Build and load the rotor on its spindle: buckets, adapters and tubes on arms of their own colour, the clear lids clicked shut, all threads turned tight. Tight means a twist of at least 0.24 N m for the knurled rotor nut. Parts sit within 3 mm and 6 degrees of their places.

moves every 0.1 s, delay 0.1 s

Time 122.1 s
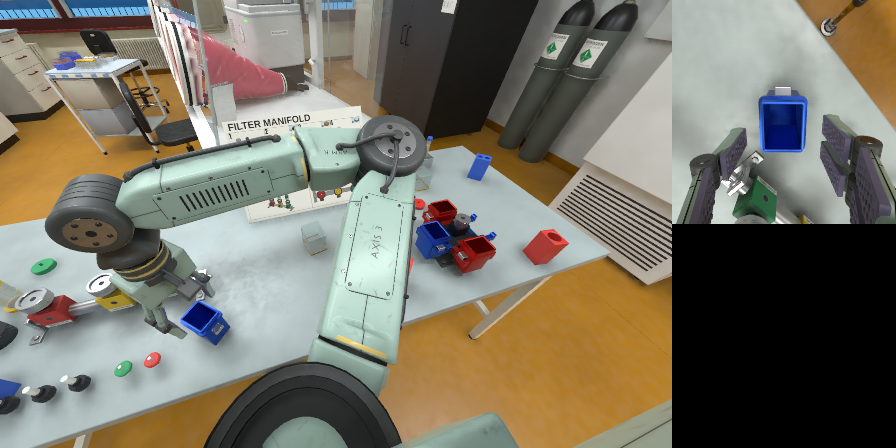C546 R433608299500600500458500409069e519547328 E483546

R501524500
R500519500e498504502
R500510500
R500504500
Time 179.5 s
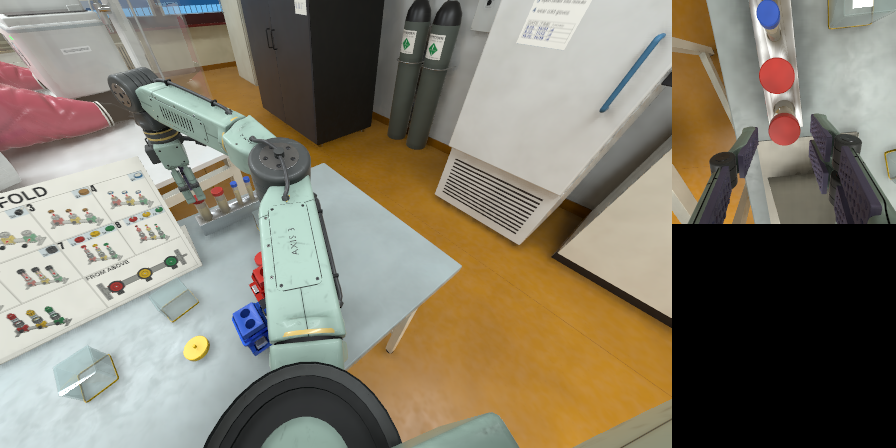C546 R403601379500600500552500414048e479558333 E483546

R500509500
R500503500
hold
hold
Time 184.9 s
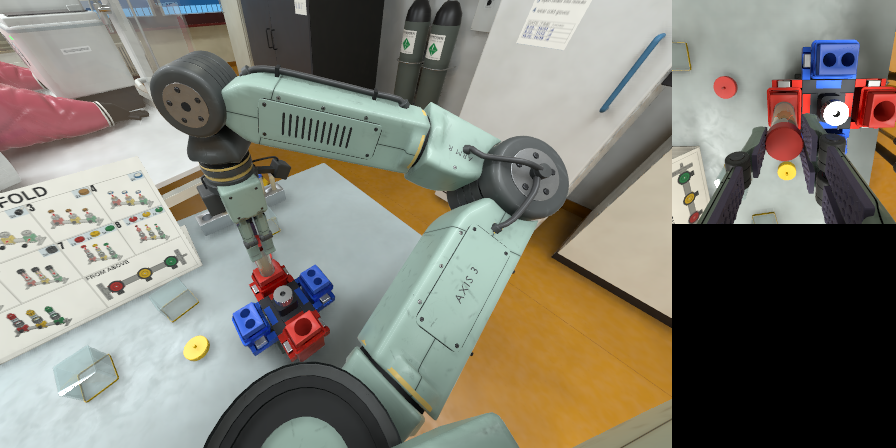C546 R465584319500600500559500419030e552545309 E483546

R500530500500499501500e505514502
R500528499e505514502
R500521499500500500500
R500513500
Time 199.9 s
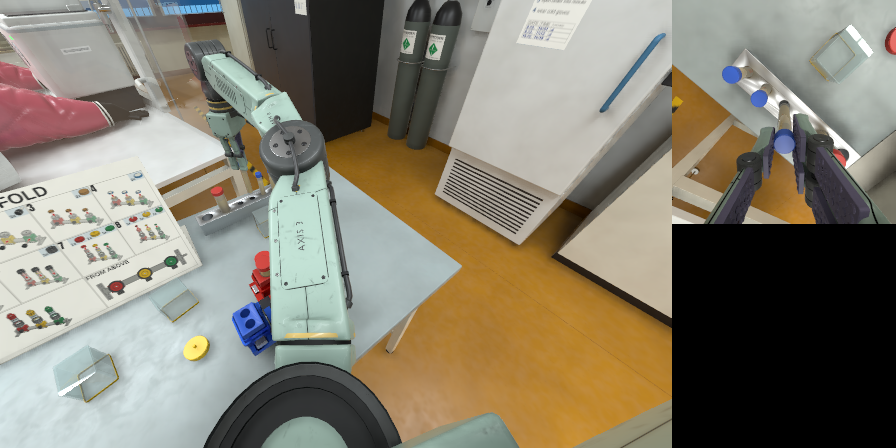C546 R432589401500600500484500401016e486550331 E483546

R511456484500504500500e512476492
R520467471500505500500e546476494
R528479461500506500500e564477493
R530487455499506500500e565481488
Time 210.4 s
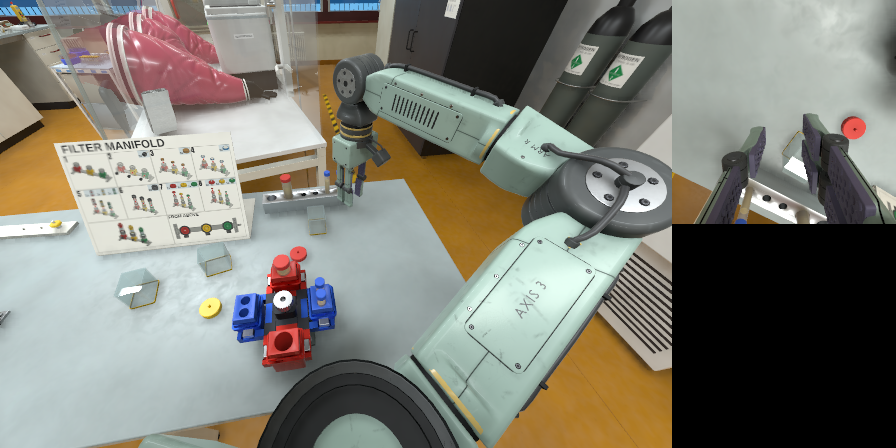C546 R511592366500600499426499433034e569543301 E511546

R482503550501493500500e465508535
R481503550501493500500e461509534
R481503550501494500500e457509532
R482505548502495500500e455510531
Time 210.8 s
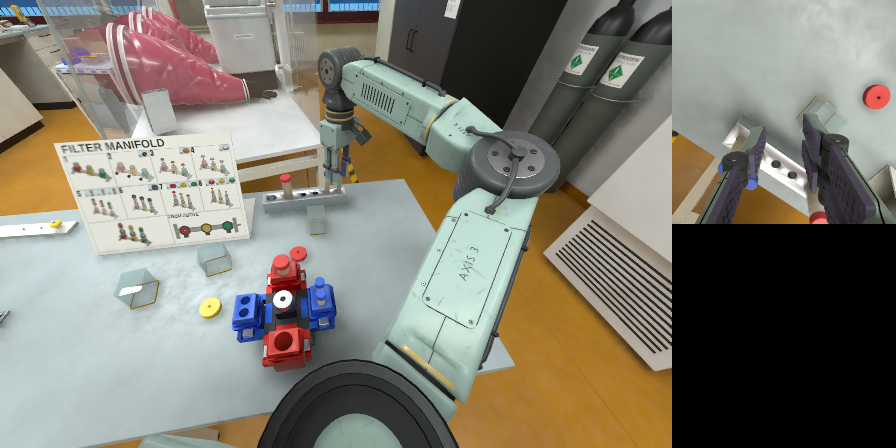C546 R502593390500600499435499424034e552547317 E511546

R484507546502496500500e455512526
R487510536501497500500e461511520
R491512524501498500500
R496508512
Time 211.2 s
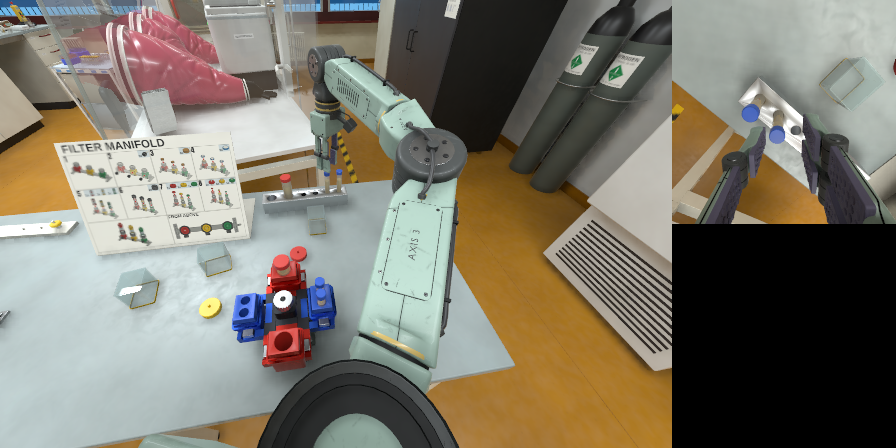C546 R495595408500600498439499421034e533551328 E511546

hold
hold
hold
hold
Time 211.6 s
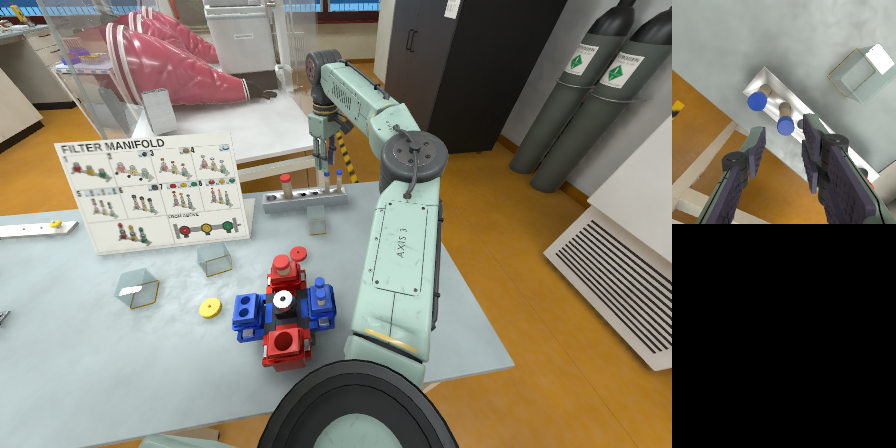C546 R494597411500600500440499420034e530553330 E511546

R500510499
R500519498
R500522499
R500516500
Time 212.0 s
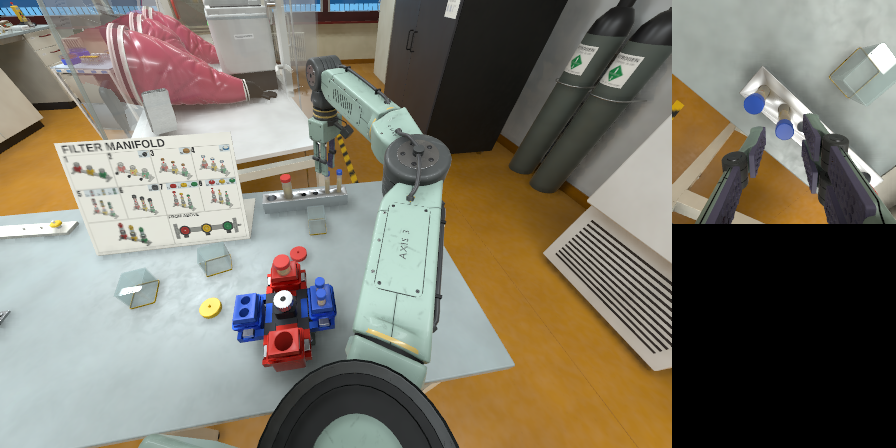C546 R494601410500600500440500420034e532555330 E511546

R500509500
R500504500
hold
hold
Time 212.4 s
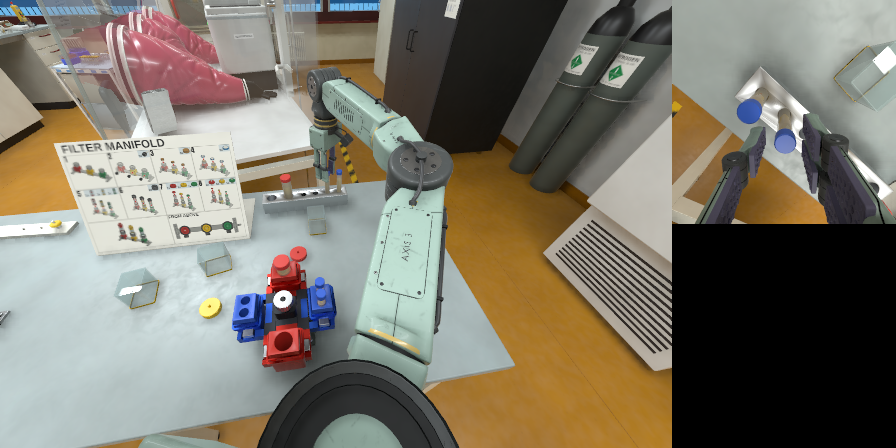C546 R494606410500600500440500420034e533557330 E511546

R500499500500500499466
hold
hold
hold
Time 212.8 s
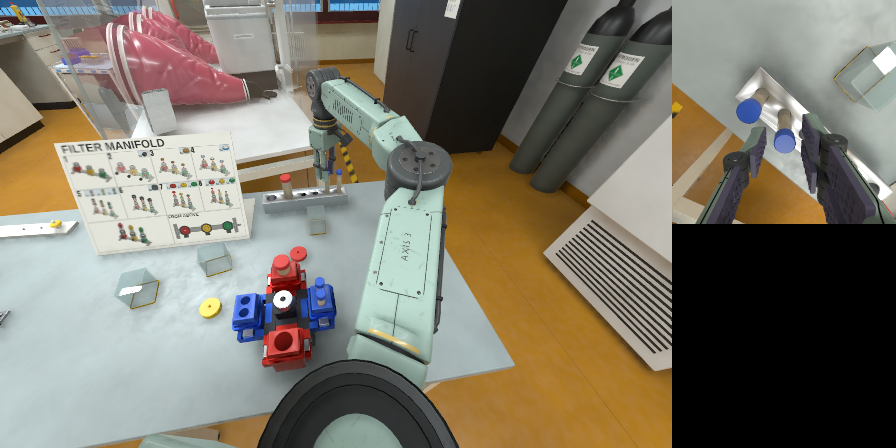C546 R493606410501600500440500420030e533557330 E511546

hold
hold
hold
hold
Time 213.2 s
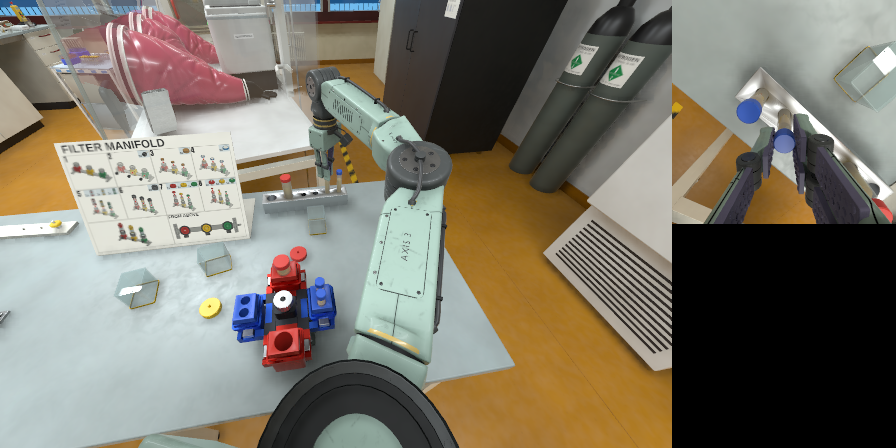C546 R493606410501600500440500420017e533557330 E511546

R500499500
R500491500
R500480500e495489498
R500465500e490481497
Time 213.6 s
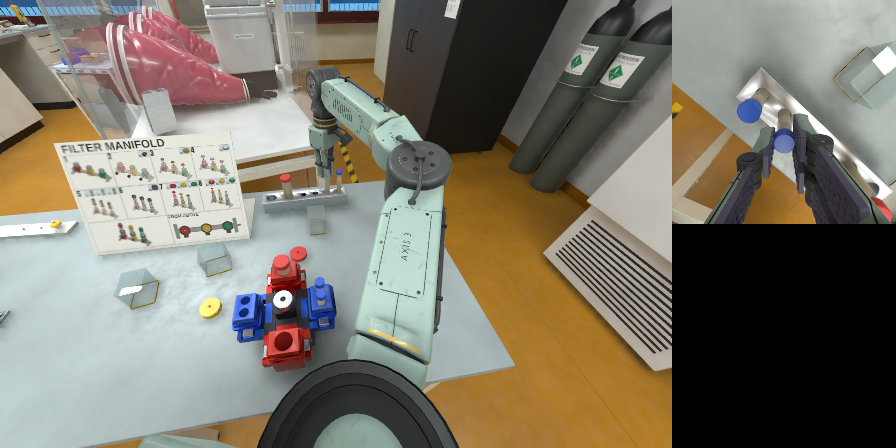C546 R494605410501600500440500420016e533556330 E511546

R500455499e485479498
R499449498e482478497
R498450494e484478496
R494456481e500477491
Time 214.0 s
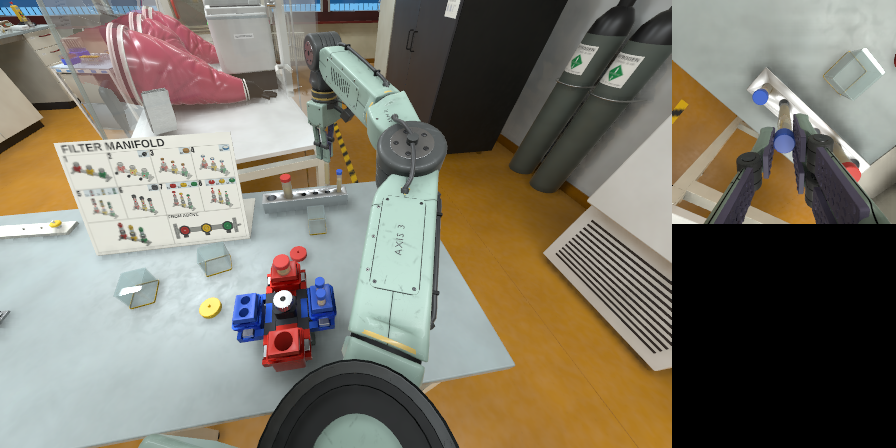C546 R493587410500600500440500420016e527548329 E511546

R489466467e519479485
R486478457e530482481
R484486452e532486480
R483492449e529489481
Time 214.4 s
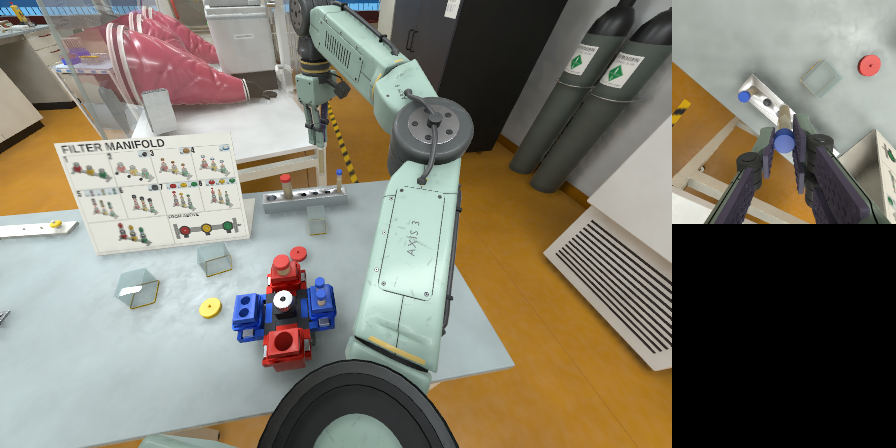C546 R489572398501600501440501420016e533539323 E511546

R483495447e526490481
R483496447e522491482
R482496448e519498487
R482496447499500501500e517504492
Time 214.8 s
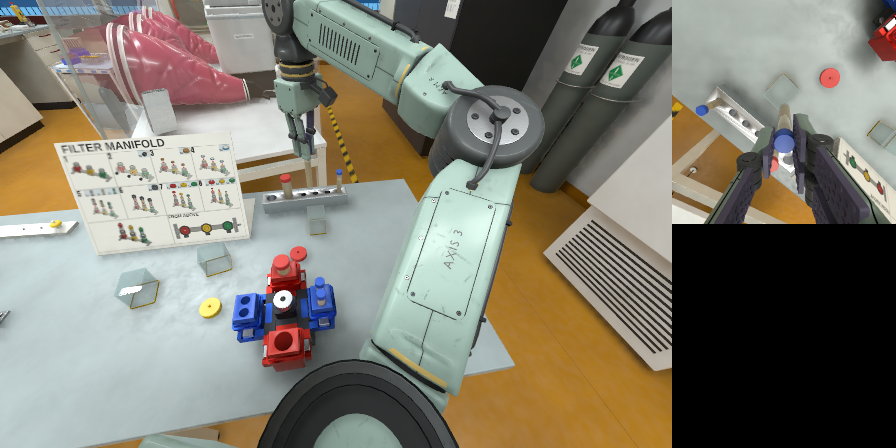C546 R482569376501600501440501420016e544534315 E511546

R483497448e513502493
R483497448e510496490
R482496447e507494491
R482496448e504503500
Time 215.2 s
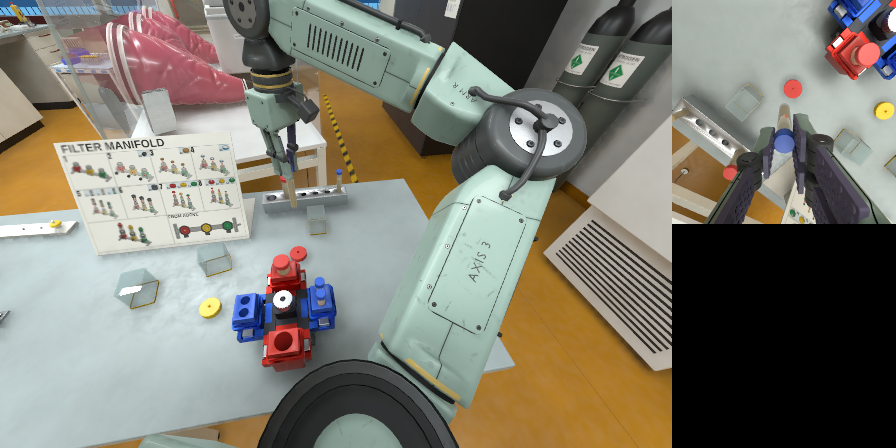C546 R476567357500600501440501420016e550533311 E511546

R482496448e501504502
R482497448e499497498
R483497448e495498502
R483497447e492501507
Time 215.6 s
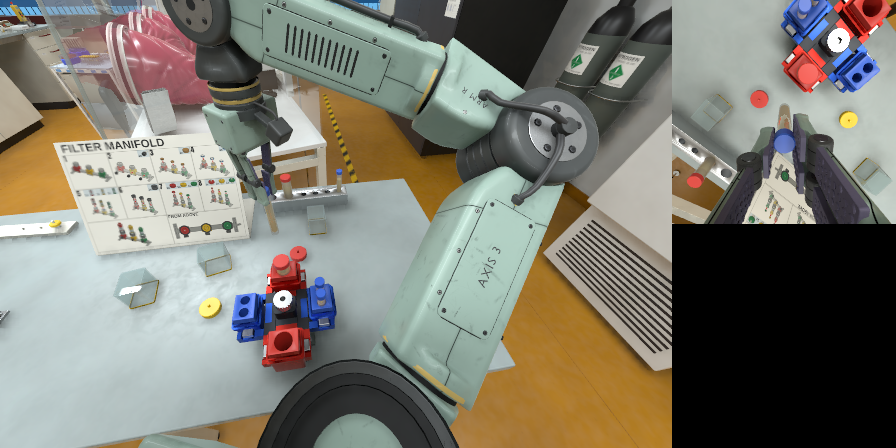C546 R468565332500600501440501420016e551532310 E511546

R483499448
R483507450e488501508
R484515455e487508514
R490521471
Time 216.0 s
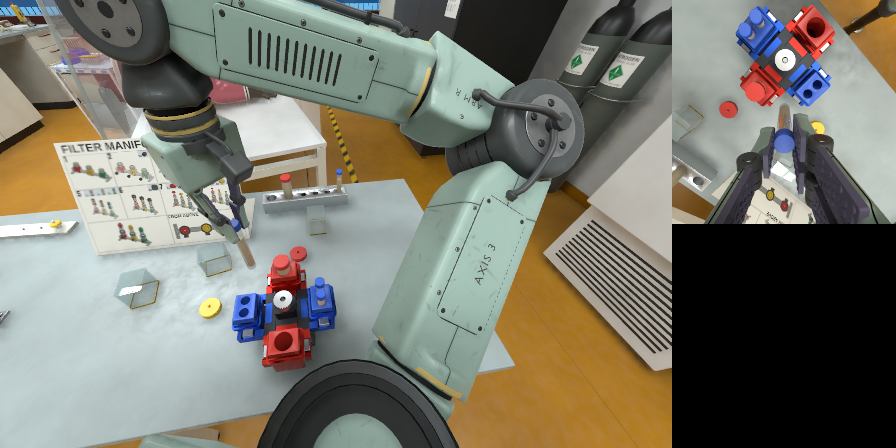C546 R462565313500600501440501420016e547532312 E511546

R495522486
R498515495
hold
hold
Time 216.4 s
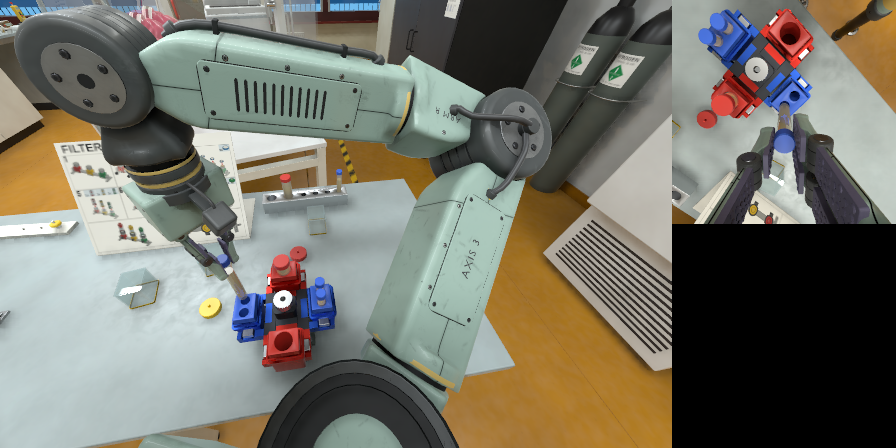C546 R458573302500600500440500420016e545534315 E511546

R500500500
hold
hold
R500505501
R500510501
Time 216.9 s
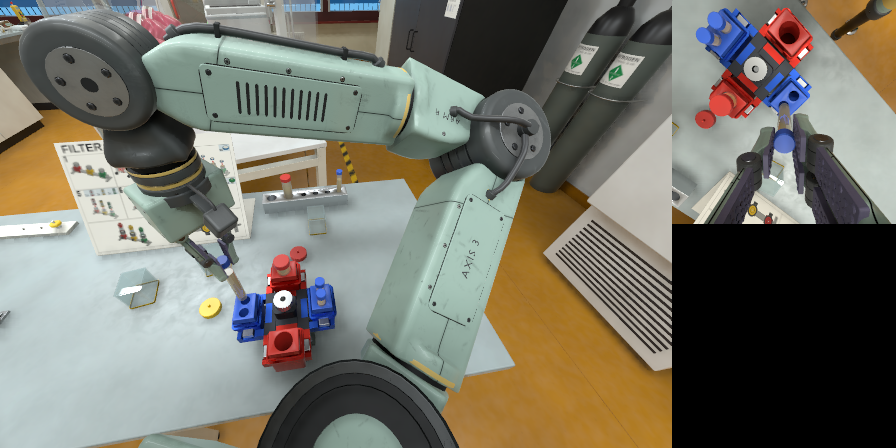C546 R458574302500600500440500420016e545535315 E511546

R500512501
R500512500
R500515500
R500520500
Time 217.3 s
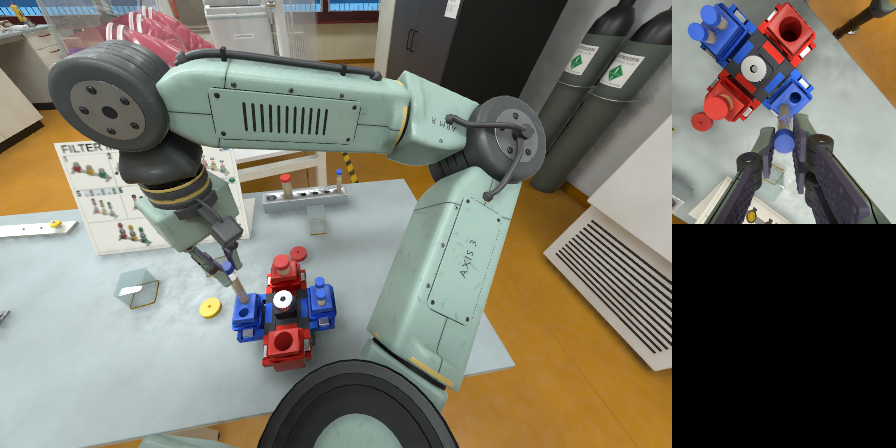C546 R458579303500600500440500420016e545537316 E511546

R500526500
R500529500
R501529499e503509503
R500528499e503508502
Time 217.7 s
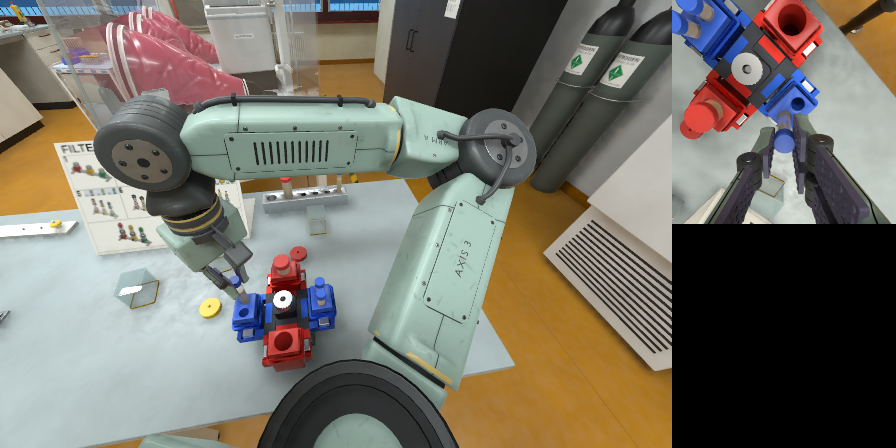C546 R458590303500600500440500420016e546541318 E511546

R500522499e502506502
R500514500
R500506500
hold
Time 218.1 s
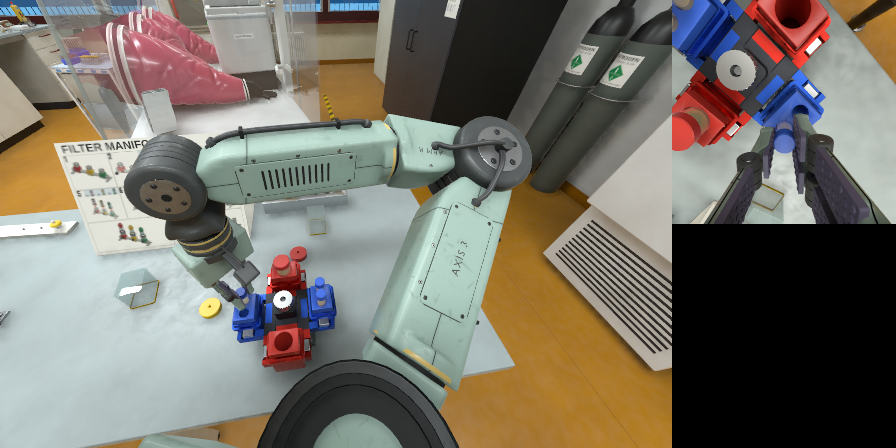C546 R458598302500600500440500420016e547544319 E511546

R501502500
hold
R500502500500499500514
R500502500
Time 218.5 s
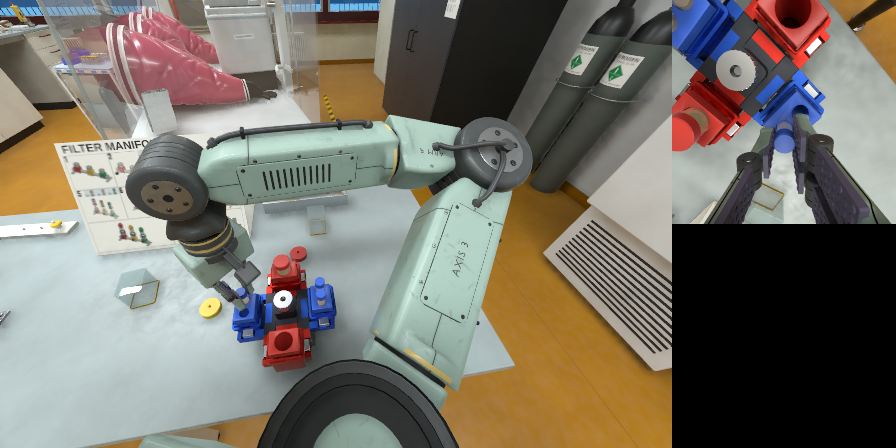C546 R458598302500600500440500420016e547544319 E511546

hold
hold
R500497500500501500504
R500487500
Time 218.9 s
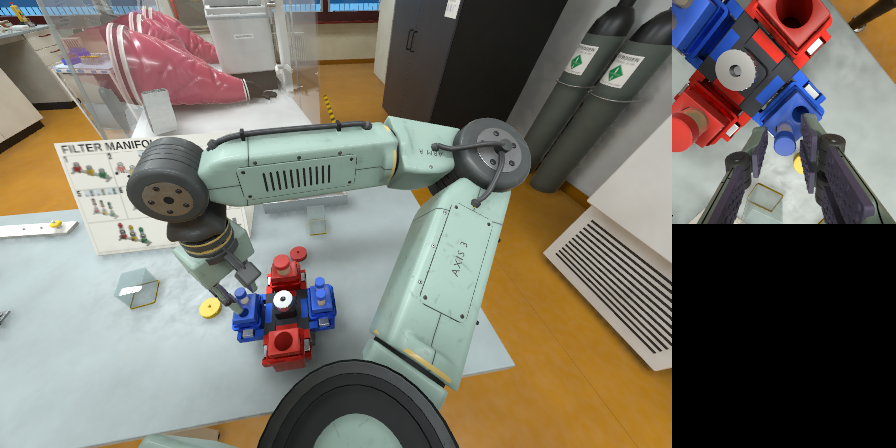C546 R458599302500600500441500420031e547544319 E511546

R502476503
R507473518500501500500
R514477534500502500500
R519488545500503500500e517508492
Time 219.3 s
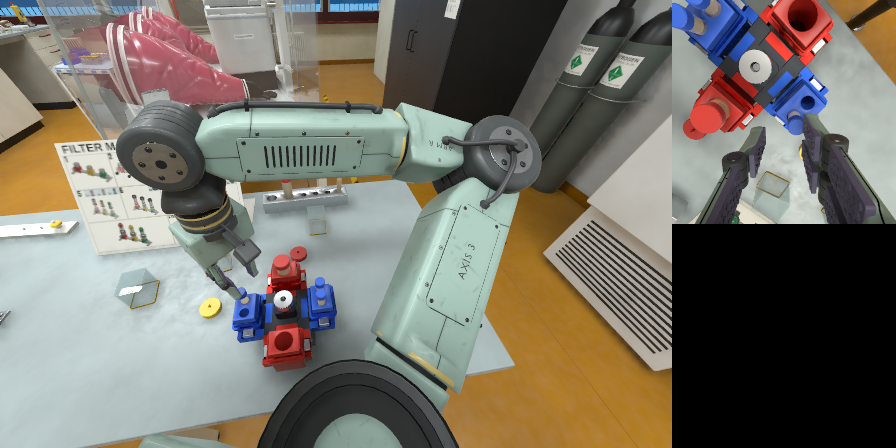C546 R460590307500600500439500421034e548543318 E511546

R521496550500504499500e517510493
R522502552500504499500e514511495
R521504551501504500500
R522504552501505500500
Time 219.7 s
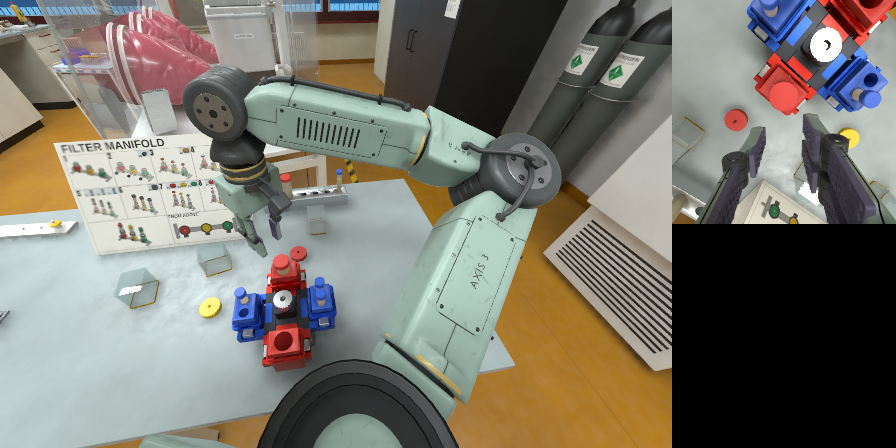C546 R469588328500600499435499424034e555547315 E511546

R521504551501506499500
R521504551501506499500e502505500
R521504551501506500500e500503501
R522504552501506500500e498504503
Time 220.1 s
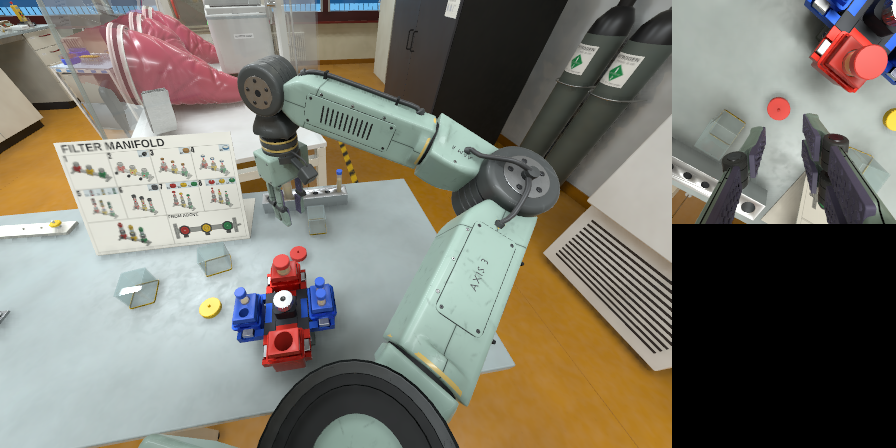C546 R476589347500600499430499429034e558551315 E511546

R521504551501506499500e495503505
R521504552501506499500e492503507
R521504551502505500500e490503509
R521504551502505500500e487505511
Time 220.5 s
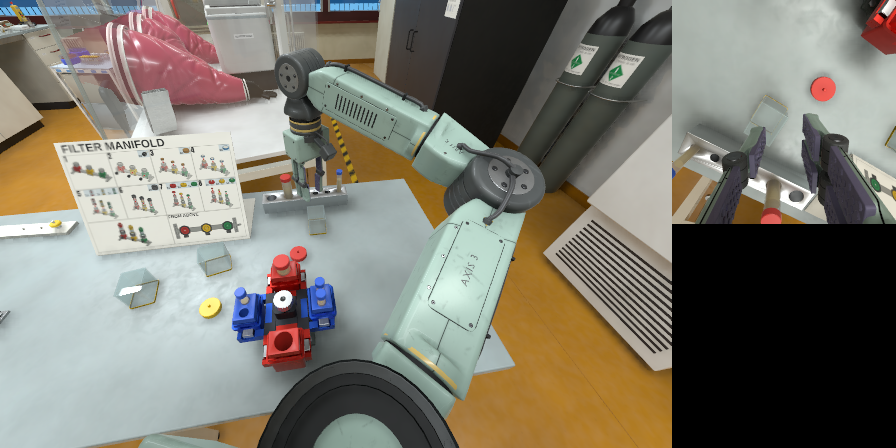C546 R487591371500600499423499436034e556553317 E511546

R520504551501505499500e483504512
R520504551501505499500e479501513
R521505552501505500500e476500514
R521506552502504500500
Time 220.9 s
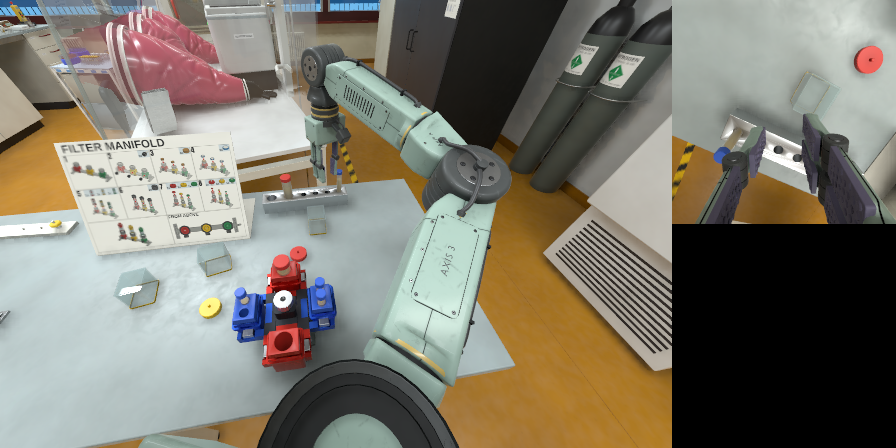C546 R494592390500600499419499441034e549555322 E511546

R519507548502503499500
R514510538502502499500
R509512525
R505509513
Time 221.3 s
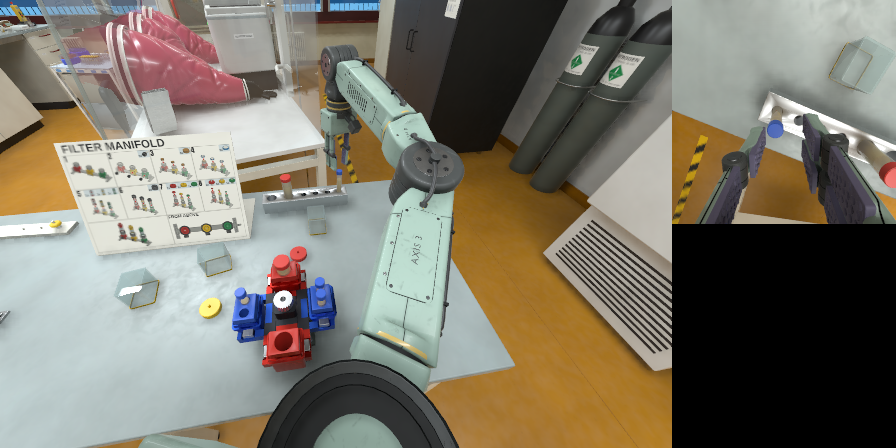C546 R502595409500600499417499445034e536557329 E511546

hold
R499500501
hold
hold
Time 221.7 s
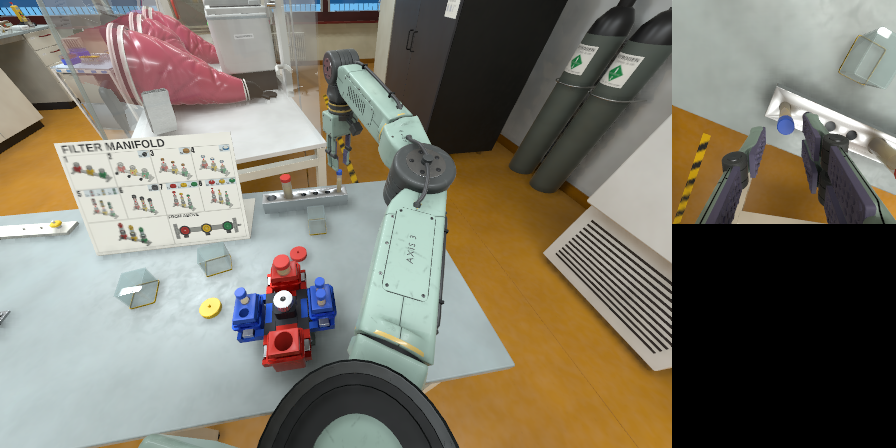C546 R503597412500600500417500445034e534558330 E511546

hold
R500510499
R500519498
R500522499e508508499
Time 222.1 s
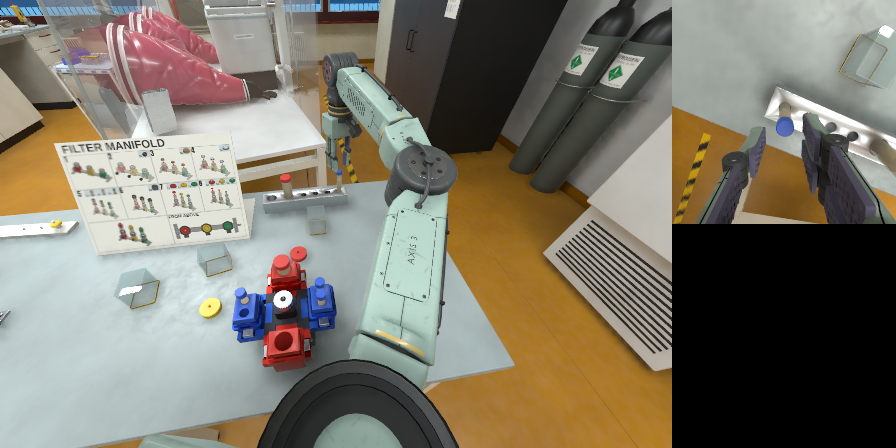C546 R503600412500600500416500445034e535559330 E511546

R499517499
R500509499
hold
R500500500
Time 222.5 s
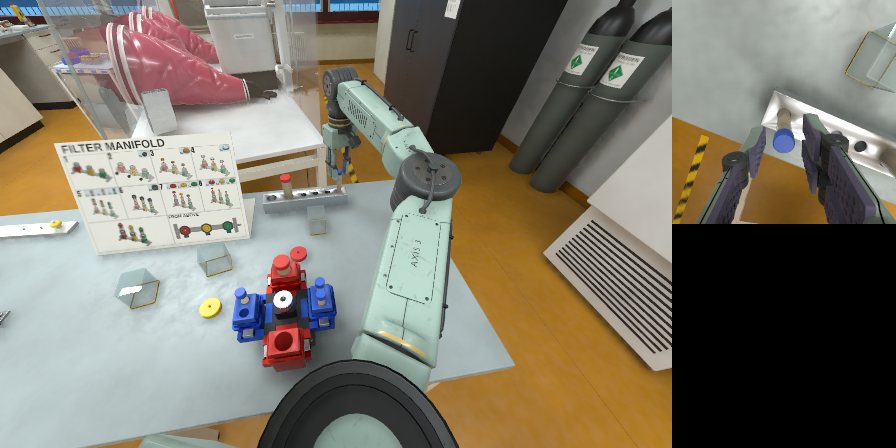C546 R503606412500600500416500445034e537562329 E511546

hold
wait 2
R500500500500500500466
hold
hold
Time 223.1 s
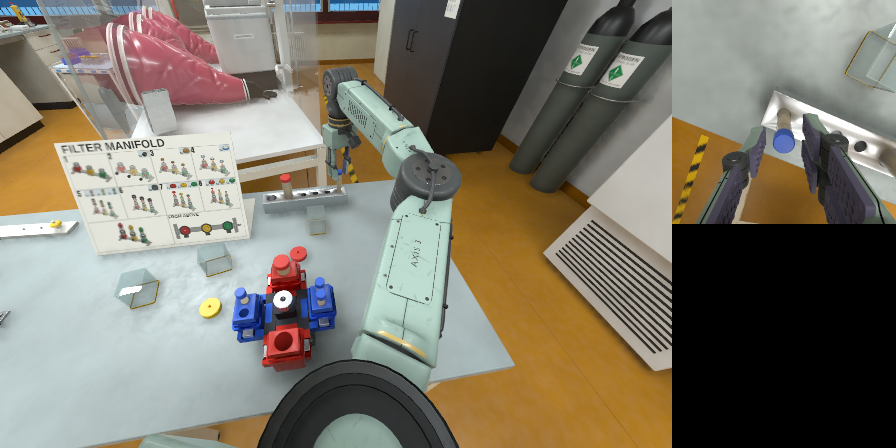C546 R503606412500600500417500445034e537562330 E511546

hold
hold
hold
hold
